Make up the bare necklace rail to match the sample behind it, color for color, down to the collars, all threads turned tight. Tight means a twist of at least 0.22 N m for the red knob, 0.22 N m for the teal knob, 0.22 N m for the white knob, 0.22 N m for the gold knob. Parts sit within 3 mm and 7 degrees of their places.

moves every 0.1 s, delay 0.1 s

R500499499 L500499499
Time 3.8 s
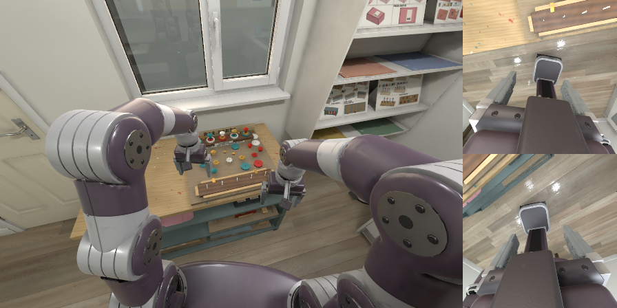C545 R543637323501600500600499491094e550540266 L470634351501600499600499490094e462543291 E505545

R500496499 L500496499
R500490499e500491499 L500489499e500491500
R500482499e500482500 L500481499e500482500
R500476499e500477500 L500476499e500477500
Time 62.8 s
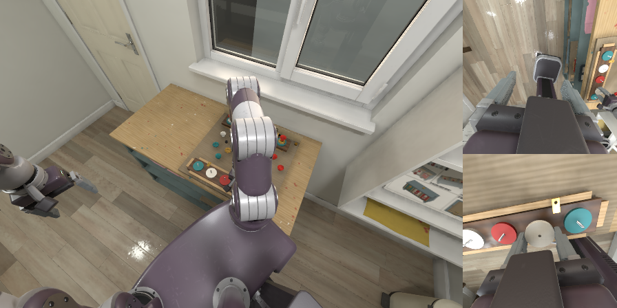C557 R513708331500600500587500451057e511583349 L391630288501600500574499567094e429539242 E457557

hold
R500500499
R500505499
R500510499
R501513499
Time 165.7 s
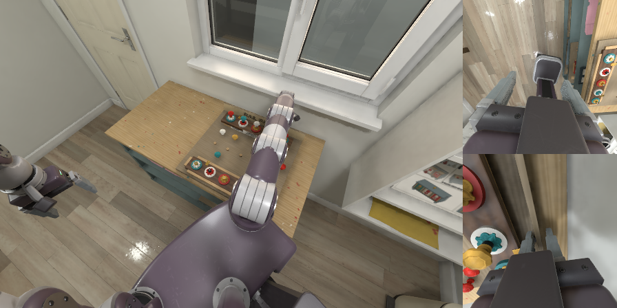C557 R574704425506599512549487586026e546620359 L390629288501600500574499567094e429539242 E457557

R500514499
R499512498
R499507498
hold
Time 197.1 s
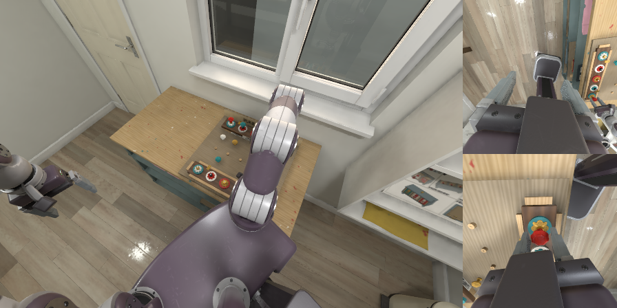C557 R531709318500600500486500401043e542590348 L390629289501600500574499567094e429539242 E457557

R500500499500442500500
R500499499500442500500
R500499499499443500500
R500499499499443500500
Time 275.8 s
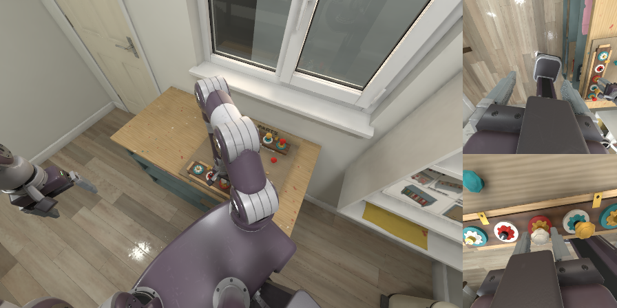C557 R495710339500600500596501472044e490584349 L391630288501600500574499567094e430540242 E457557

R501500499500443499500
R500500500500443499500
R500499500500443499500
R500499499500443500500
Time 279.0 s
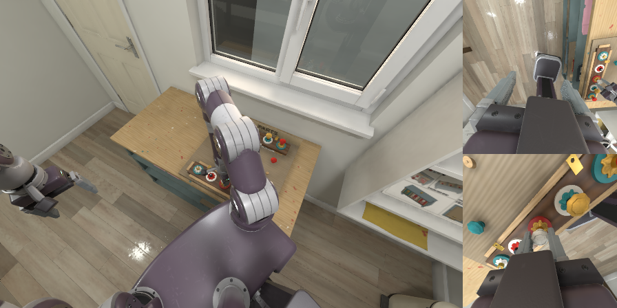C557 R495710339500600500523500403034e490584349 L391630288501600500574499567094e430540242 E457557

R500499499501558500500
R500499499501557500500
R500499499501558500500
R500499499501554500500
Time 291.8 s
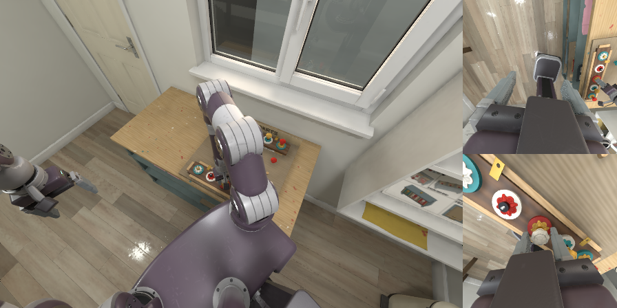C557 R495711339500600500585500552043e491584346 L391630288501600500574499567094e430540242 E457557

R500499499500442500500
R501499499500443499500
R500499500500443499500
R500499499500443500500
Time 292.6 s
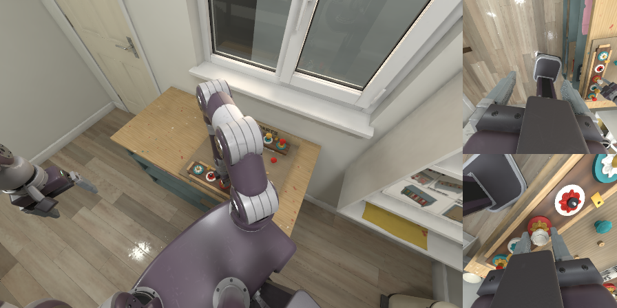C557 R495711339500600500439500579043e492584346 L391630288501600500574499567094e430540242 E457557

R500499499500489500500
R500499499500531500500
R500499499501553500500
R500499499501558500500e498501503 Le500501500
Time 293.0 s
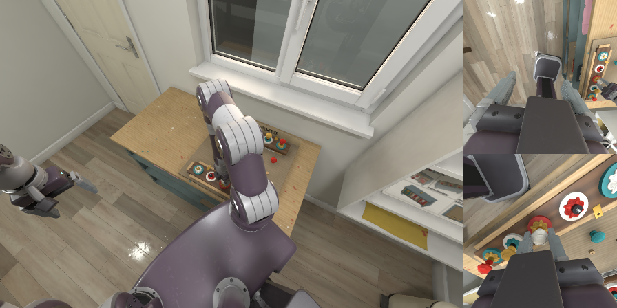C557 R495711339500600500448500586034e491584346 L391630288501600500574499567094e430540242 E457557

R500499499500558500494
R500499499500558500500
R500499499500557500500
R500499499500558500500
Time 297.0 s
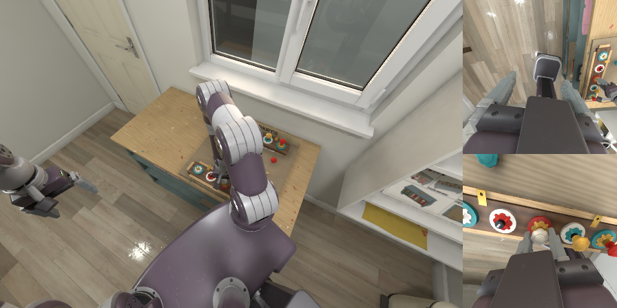C557 R495711339500600500596500471035e491584346 L391630288501600500574499567094e430540242 E457557

R500499500500554500493
R500499499500535500500
hold
R500499499500503500500
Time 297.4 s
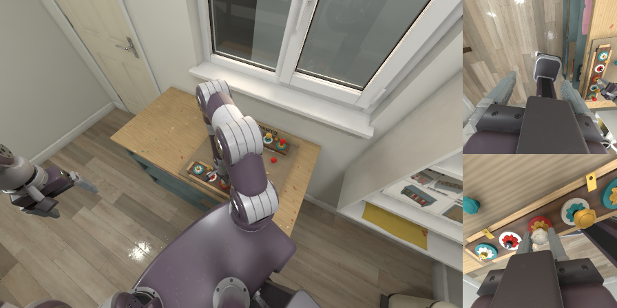C557 R495711339500600500569500428034e491584346 L391630288501600500574499567094e430540242 E457557

hold
hold
R501499499500522500500
R501500499501541500500
R500500499501533500500
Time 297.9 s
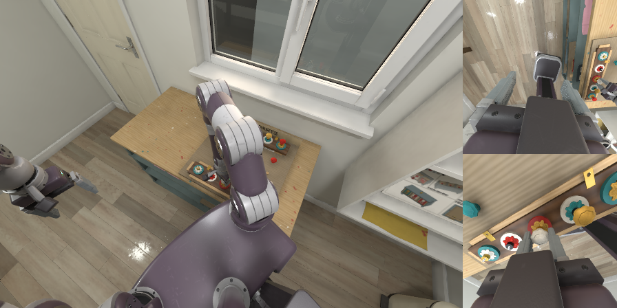C557 R495711339500600500554500416035e491584346 L391630288501600500574499567094e430540242 E457557

hold
R501499499500503500504
hold
hold
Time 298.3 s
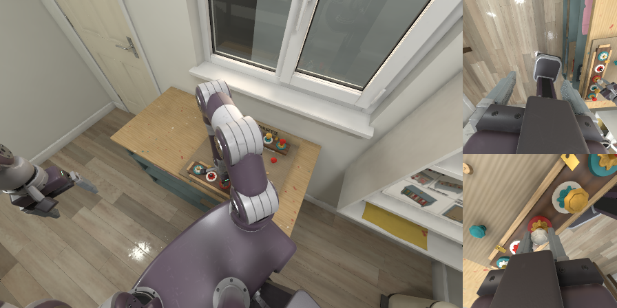C557 R495711339500600500536500407034e491584346 L391630288501600500574499567094e430540242 E457557

hold
hold
R501499499500501500512
hold
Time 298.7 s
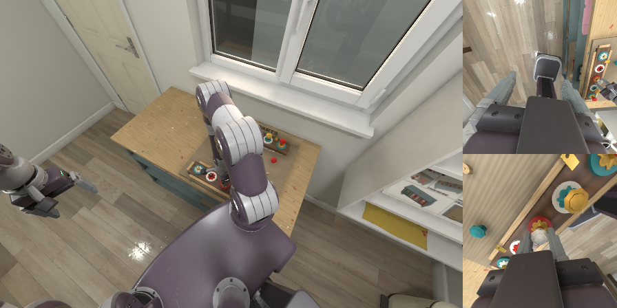C557 R495711339500600500535500406046e491584346 L391630288501600500574499567094e430540242 E457557

hold
hold
R500494500
R500483499
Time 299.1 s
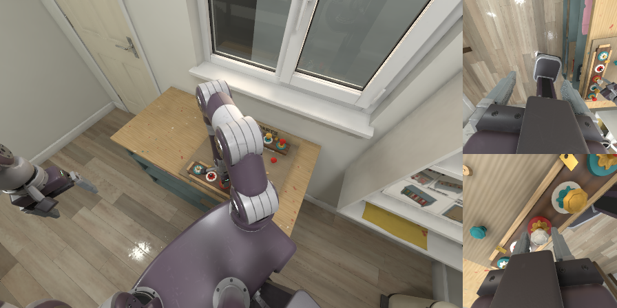C557 R495710339500600500535500406046e491583345 L391630288501600500574499567094e430540242 E457557

R498476506500496500500
R494478519500489500500
R491485532499483500500
R489493539499481500500
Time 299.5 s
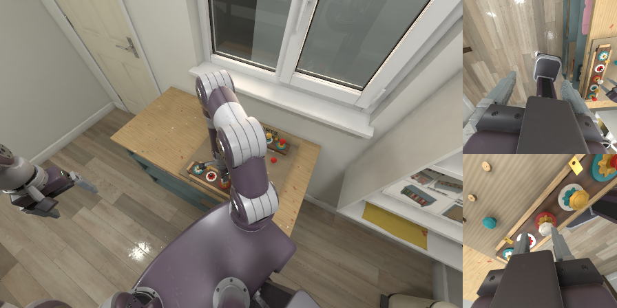C557 R493703345500600501544500410046e493576343 L391630289501600500574499567094e430540242 E457557

R488498542500482500500
R488499543501482500500
R488499542501482500500
R488501542500482501500
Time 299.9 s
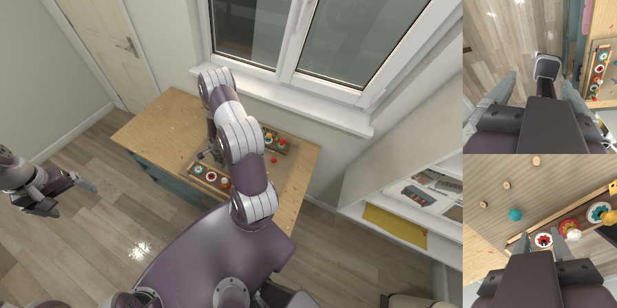C557 R488702364500600500569500428046e494577347 L391630288501600500574499567094e430540241 E457557

R489510535500482501500
R493523523501483500500
R497528511501486500500
R499522503501490500500
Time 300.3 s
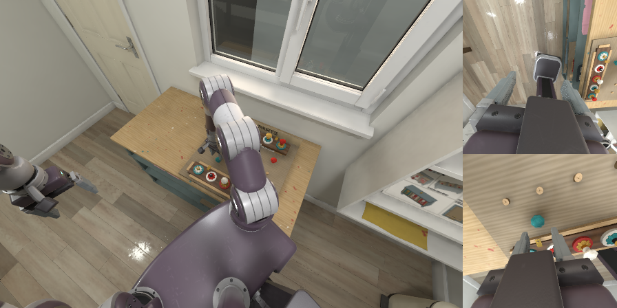C557 R485710375500600499584499446046e492587352 L391630288501600500574499567094e430540241 E457557

R500513499501494500500
hold
hold
hold
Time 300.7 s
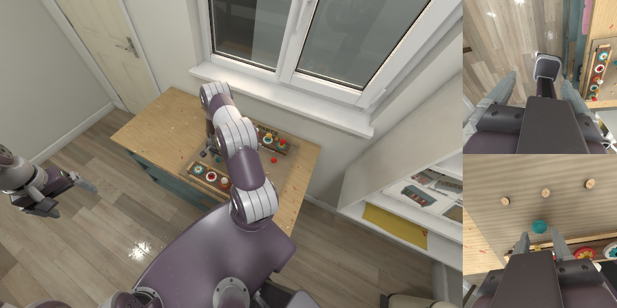C557 R485714376500600500587500451046e492590353 L391630288501600500574499567094e430540241 E457557

R500500499
hold
hold
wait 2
R502509502
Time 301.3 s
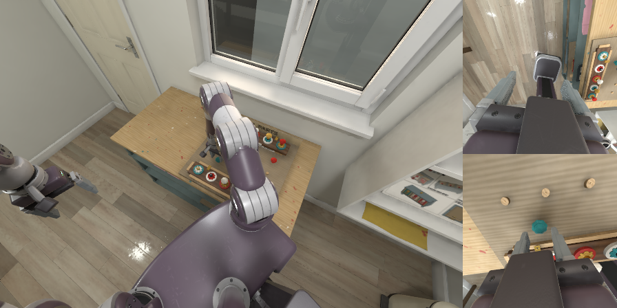C557 R485714376500600500587500451046e492590353 L391630288501600500574499567094e430540242 E457557

R503518504
R503520503
R501515501
R500508499
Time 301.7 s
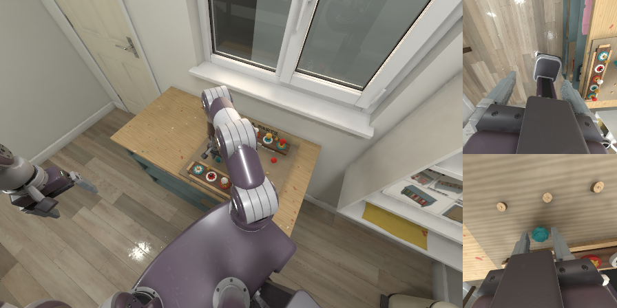C557 R485721377500600500587500451046e492598355 L391630288501600500574499567094e430540241 E457557

hold
hold
hold
R501499499500500501482
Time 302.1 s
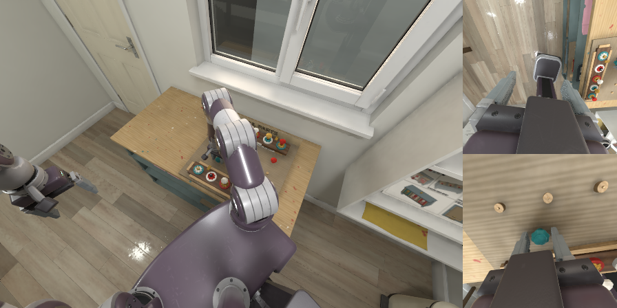C557 R485722377500600500587500451046e492598355 L391630288501600500574499567094e430540242 E457557

hold
hold
hold
R500497499
R500489498500500500493
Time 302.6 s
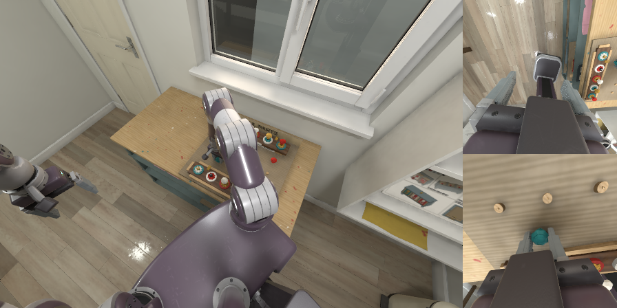C557 R485722377500600500587500451034e492598355 L391630288501600500574499567094e430540241 E457557

R499479495
R498470486500500499504
R497466477
R496472469
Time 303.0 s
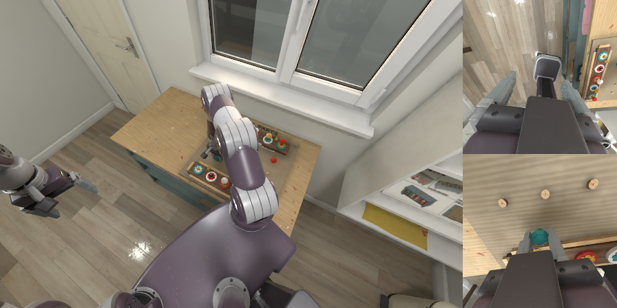C557 R485713373500600501587500451034e492587351 L391630288501600500574500567094e430540241 E457557

R495483466
R496493472
R498497482
R499499491
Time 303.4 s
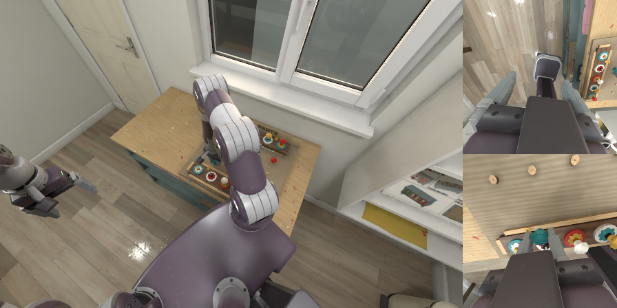C557 R483707362500600500587500451034e489581347 L391630288501600500574499567094e430540242 E457557

R500499496
hold
hold
hold
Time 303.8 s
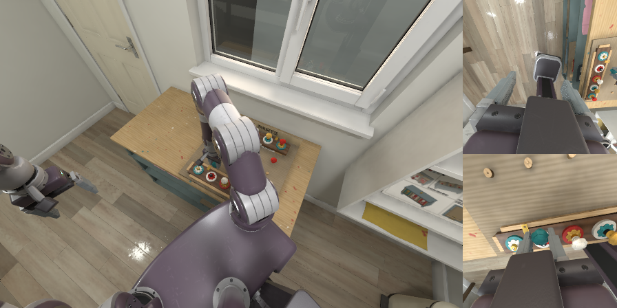C557 R483707360500600500587500451034e488581346 L391630288501600500574499567094e430540242 E457557

hold
hold
R500500500
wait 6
R496500490
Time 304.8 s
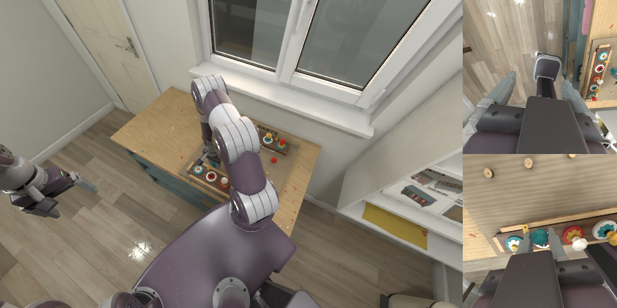C557 R483707361500600500587500451034e488581346 L391630288501600500574499567094e430540242 E457557

R491501482
R489502477
R489502477e489502487
R491501482e492502487
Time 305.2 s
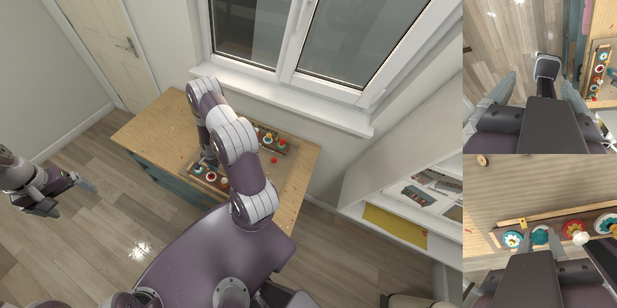C557 R480708355500600500587500451034e485581344 L391630288501600500574499567094e430540242 E457557

R494501488e495502491
R498501494e498502496
R500502498e500503498
R501503500e501504499
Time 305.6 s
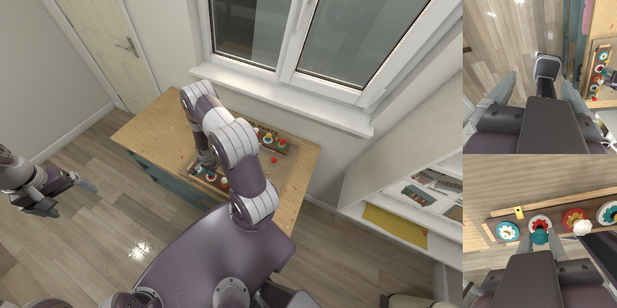C557 R477708350500600500587500451034e482582340 L391630288501600500574499567094e430540242 E457557

R500504500e501505499
hold
hold
hold
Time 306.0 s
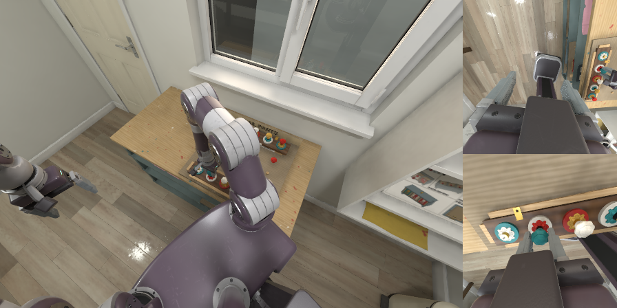C557 R477710350500600500587500451034e482583340 L391629288501600500574499567094e430540242 E457557

R500499499
R500500499500503501500
R500500499500520501500e496500508 Le500500501
R500500499500538500500
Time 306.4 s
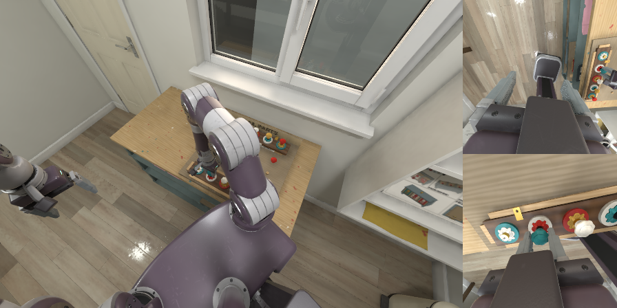C557 R477710350500600500581500441034e482583341 L391630288501600500574499567094e430540242 E457557

R500500499500547500500
R500500499500550500500
R500500499500551500500
R500500499500551500500
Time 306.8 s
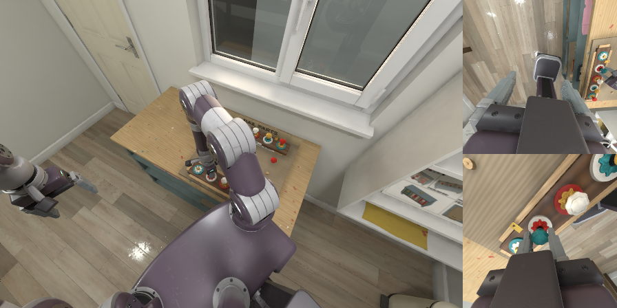C557 R477710350500600500523500403034e481583342 L391630288501600500574499567094e430540242 E457557

R499500499500549500500
R499500499500548500500
R499500499500549501500
R499500499500547501500
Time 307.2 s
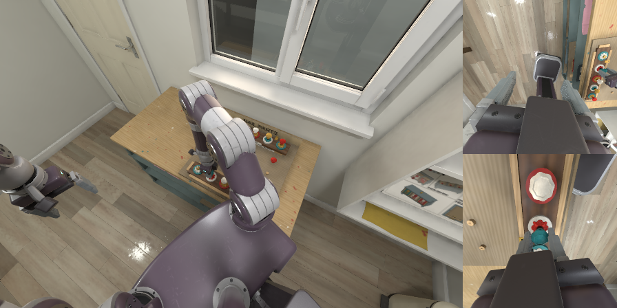C557 R477710350500600500453500411034e481583342 L391630288501600500574499567094e430540242 E457557

R499500499500530500500
hold
hold
hold
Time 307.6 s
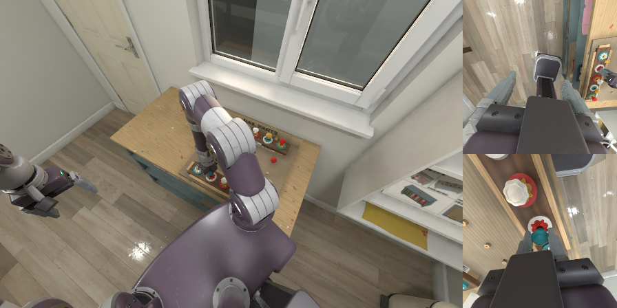C557 R477710350501600500432501427034e481583342 L391630288501600500574499567094e430540242 E457557

R499500499500476501510
R499500499500453501500
R500500499500442500500
R501500499500441500500
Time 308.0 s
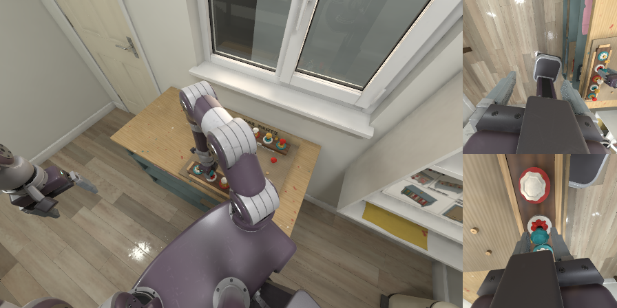C557 R477710350500600500477500403044e481583342 L391630288501600500574499567094e430540242 E457557

R501500499500441500500
R501499500501442500500
R502499499501443500500
R501499499500444500500
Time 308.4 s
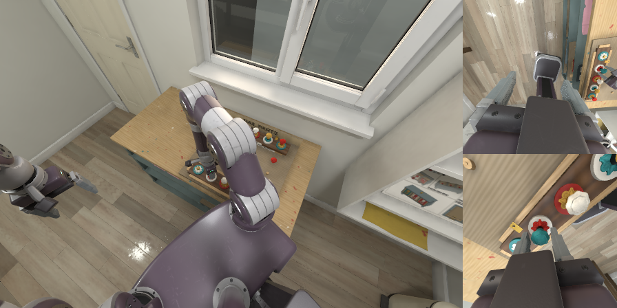C557 R477710350500600500559500419044e481584341 L391630288501600500574499567094e430540242 E457557

R501499499500444500500
R501499499500443500500
R501499499500444500500
R500499499500444500500
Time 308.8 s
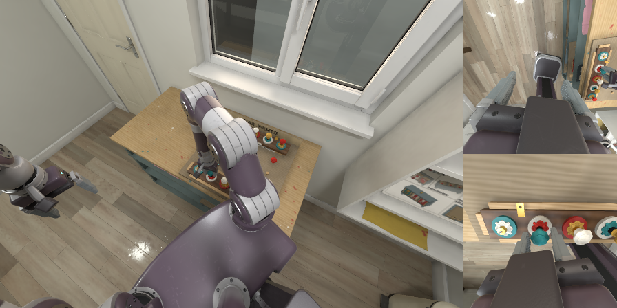C557 R477710350500600500599500489044e482584341 L391630288501600500574499567094e430540242 E457557

R501500500500443500500
R501500500500443500500
R501499499500443500500
R500499499500444500500
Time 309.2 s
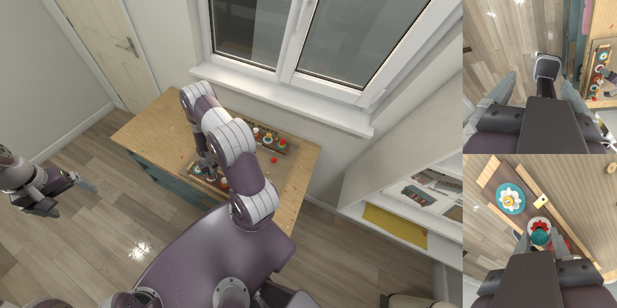C557 R477711350499600500575501566044e481584342 L391630288501600500574499567094e430540242 E457557

R501499500501443499500
R501499500501444499500
R501499500500443500500
R501499500500443500500
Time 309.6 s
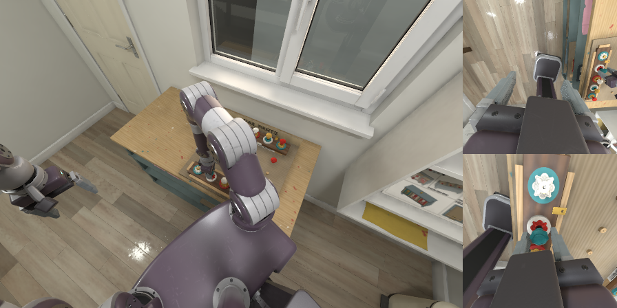C557 R477710350500600500500500600044e481584342 L391630288501600500574499567094e430540242 E457557

R501499500500444499500
R500499500501443499500
R500499499500443500500
R500499499500451500486
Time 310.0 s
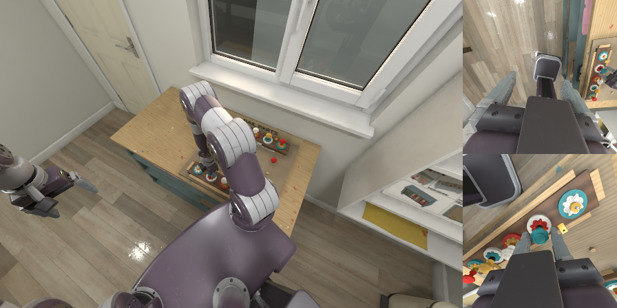C557 R477710350500600500427500568044e481584342 L391630288501600500574499567094e430540242 E457557

R501499499500489500500
R501500500501532500500
R501500499500554500500
R500500499500558501500
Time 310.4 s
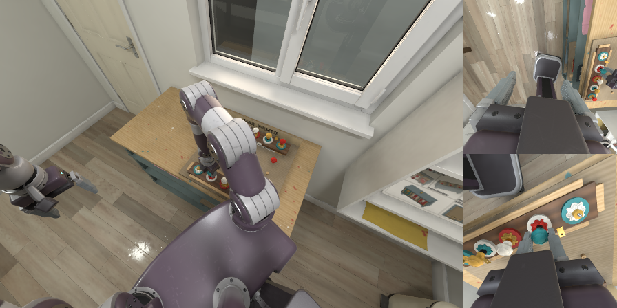C557 R477710350500600500443500582034e481584342 L391630288501600500574499567094e430540242 E457557

R500500499500558501495
R500500500500559500500
R499500500500558500500
R499500500500558501500
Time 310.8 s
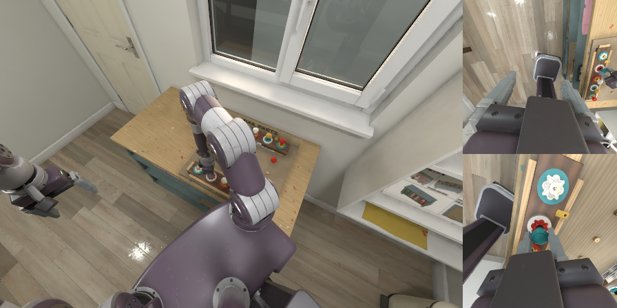C557 R477710350501600500523500597034e481584343 L391630289501600500574499567094e430540242 E457557

R499500501501558501500
R499500501501559501500e504501494
R499500501500558501500
R499499502500558501500
